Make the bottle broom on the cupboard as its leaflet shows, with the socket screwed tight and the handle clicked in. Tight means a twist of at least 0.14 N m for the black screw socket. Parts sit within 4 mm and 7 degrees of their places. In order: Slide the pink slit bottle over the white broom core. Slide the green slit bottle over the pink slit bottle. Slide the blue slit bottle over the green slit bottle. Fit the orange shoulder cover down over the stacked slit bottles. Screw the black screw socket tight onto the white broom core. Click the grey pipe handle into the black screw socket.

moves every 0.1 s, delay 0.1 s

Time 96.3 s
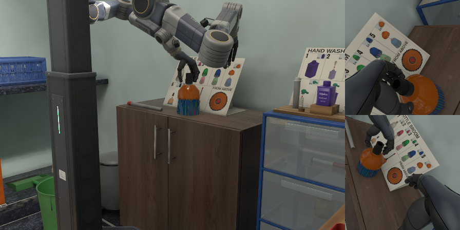C512 R551522609500600500508500600096t515478618i521615618m504616620r488616616l472610598e530502516 L517541660500600500412500453054t515488624i521419626m504419625r487418621l473416609e440459694

L501499500500447500500e540516474
L499500500500447500500
L498500500500447501500e535516470
L498501501499447501500
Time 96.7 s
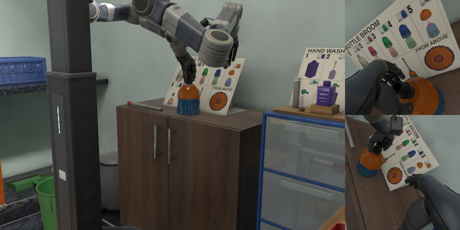C512 R552522609500600500508500600096t515478618i521615618m504616620r488616616l472610598e530502516 L518541660501600500471500404054t515488624i521419626m504419625r487418621l473416609e456466683

L499500501500447501500e527518469
L497500500500456501500
L497500499500476501500
hold
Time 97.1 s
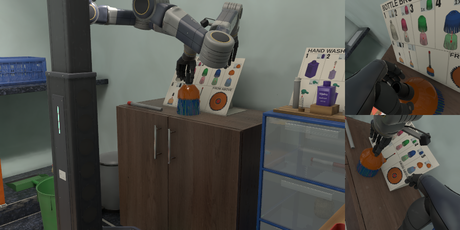C512 R552522609500600500508500600096t515478618i521615618m504616620r488616616l472610598e531503516 L518541660500600500539500408054t515488624i521419626m504419625r487418621l473416609e464472673

hold
hold
L500500499t500494500i500505500m500505500r500505500l500506500
hold
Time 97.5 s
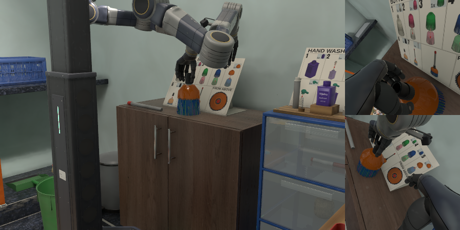C512 R551522609500600500508500600096t515478618i521615618m504616620r488616616l472610598e531503516 L517541660500600500541500409054t515488624i521419626m504419625r487418621l473416609e464472673

L500500499499500500500i500505500m500505500r500505500l500506500
Lt500496500i500505500m500505500r500505500l500506500
Lt500497500i500506500m500505500r500505500l500506500
L498499500t500497500i500506500m500505500r500504500l500505500
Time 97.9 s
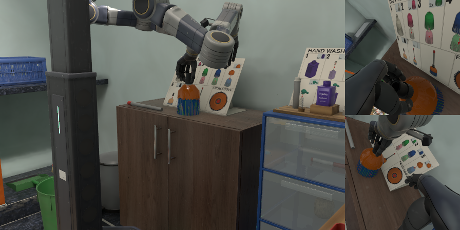C512 R552522609500600500508500600096t515478618i521615618m504616620r488616616l472610598e531503516 L518541660500600500541500409042t515482624i521425626m504425625r487424621l473424609e464473673

Lt500497500i500506500m500505500r500504500l500505500
Lt500496500i500506500m500505500r500504500l500505500
Li500506500m500505500r500504500l500505500
Lt500501500i500501500m500505500r500504500l500505500
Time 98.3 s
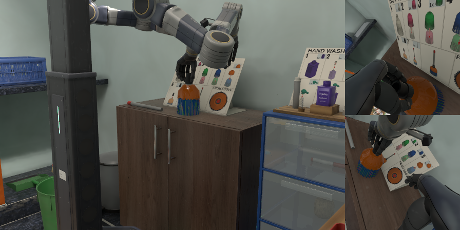C512 R551522609500600500508500600096t515478618i521615618m504616620r488616616l472610598e531503516 L518541660500600499541500409032t515478624i521432626m504431625r487430621l473431609e464473673

Lt501485497i500508498m500503499r500507500l500504500
Lt503469490i500516494m500506497
Lt505457482i499522491m501509495
Lt505461483m501511495
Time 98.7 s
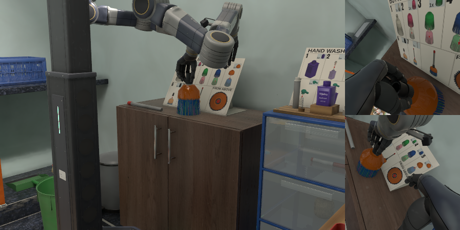C512 R552522609500600500508500600096t515478618i521615618m504616620r488616616l472610598e531503516 L518541660500600499540500409028t515475624i521433626m504432625r487437621l473436609e464473673

L498502500t505462484i499525491m501514495r500502500l500502500
L498504500500504499500
L499504500500522499500e493494510
L499504500500542500500e484487521
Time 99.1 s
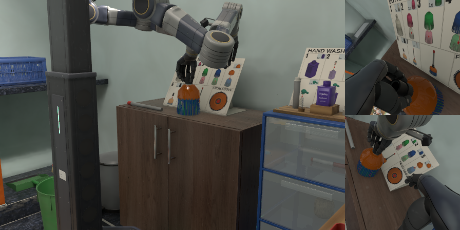C512 R551522609500600500508500600096t515478618i521615618m504616620r488616616l472610598e531503516 L518542660500600500538500408027t515474624i523433626m504432625r487439621l473438609e464473673

L498504499500551500500e478484527
L498504499500553500500e473485529
L498504499500553500500e469484529
L497504499500553500500e464486529
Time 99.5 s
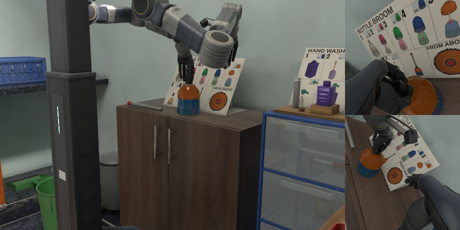C512 R551522609500600500508500600096t515478618i521615618m504616620r488616616l472610598e531503516 L518542659501600500471500404026t515474624i523434625m504432625r487440621l473438609e455466683

L496504498499553500500e461488527
L496504498500553501500e462488523
L496504499500549500500e467487517
L495505499499545500500e477484509
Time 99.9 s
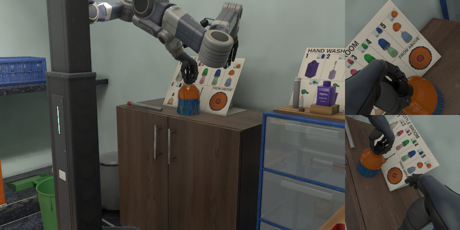C512 R551522609500600500508500600096t515478618i521615618m504616620r488616616l472610598e530502516 L518542659500600500408500461026t515474624i523433626m504432625r487440621l473438609e436457696

L495505498499538501500e488478502
L495504499500529500500e500478495
L496504500500522500500e501486496
L497504500500520500500e495506504
